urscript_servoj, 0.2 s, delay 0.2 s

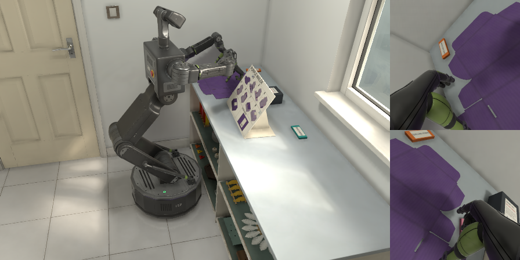R joints 83 -9 -94 54 62 -77 76, 564 105 826, -21 2 -98, 97 -15 -21, 72, tips 15 -12 123, 15 106 124, 6 44 74, -10 40 67, -22 39 60. L joints 52 31 -17 66 33 -87 -11, 609 388 842, -19 15 -97, -97 15 21, 96, tips 15 12 123, 21 -106 124, 4 -106 125, -13 -107 122, -28 -104 102. Torso joints 354. Base. Camera -539 -1803 1905, 32 76 -56, 92 -38 1
servoj([1.4503, -0.1528, -1.6333, 0.9345, 1.0761, -1.3461, 1.3210]) # right
rq_move(64) # right
set_thumb([0.015, -0.012, 0.123]) # right
set_index([0.015, 0.106, 0.124]) # right
set_middle([0.006, 0.044, 0.074]) # right
set_ring([-0.010, 0.040, 0.067]) # right
set_little([-0.022, 0.039, 0.060]) # right
servoj([0.9085, 0.5472, -0.2950, 1.1516, 0.5829, -1.5227, -0.1975]) # left
rq_move(0) # left
set_thumb([0.015, 0.012, 0.123]) # left
set_index([0.021, -0.106, 0.124]) # left
set_middle([0.004, -0.106, 0.125]) # left
set_ring([-0.013, -0.107, 0.122]) # left
set_little([-0.028, -0.104, 0.102]) # left
set_torso([0.354])
set_base([0.000, 0.000, 0.0000])

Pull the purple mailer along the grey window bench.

servoj([1.4500, -0.1482, -1.6360, 0.9466, 1.0689, -1.3428, 1.3325]) # right
set_index([0.016, 0.106, 0.124]) # right
set_middle([0.006, 0.044, 0.075]) # right
set_ring([-0.010, 0.040, 0.066]) # right
set_little([-0.021, 0.039, 0.060]) # right
servoj([0.9060, 0.5366, -0.3054, 1.0928, 0.5724, -1.4650, -0.2304]) # left
set_base([0.000, 0.000, 0.0001])
